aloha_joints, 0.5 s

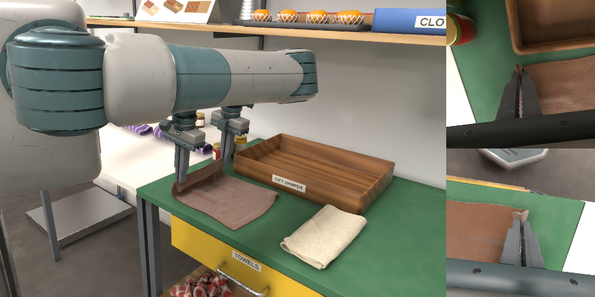R joints 87 -8 -107 103 83 -69 91, 391 192 72, -4 10 -99, -36 92 11, 4. L joints 79 43 -94 102 78 -86 -98, 586 265 64, -4 10 -99, 36 -93 -10, 6. Torso joints 717. Base. Camera 40 -682 529, 46 81 -36, 87 -48 3
[1.376, 0.754, -1.637, 1.783, 1.366, -1.509, -1.716, 0.04, 1.523, -0.141, -1.862, 1.796, 1.452, -1.197, 1.585, 0.03, 0.717, 0.000, 0.000, 0.000]

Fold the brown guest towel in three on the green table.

[1.378, 0.641, -1.672, 1.699, 1.358, -1.531, -1.680, 0.04, 1.505, -0.020, -1.897, 1.860, 1.423, -1.127, 1.534, 0.03, 0.715, 0.000, 0.000, 0.000]
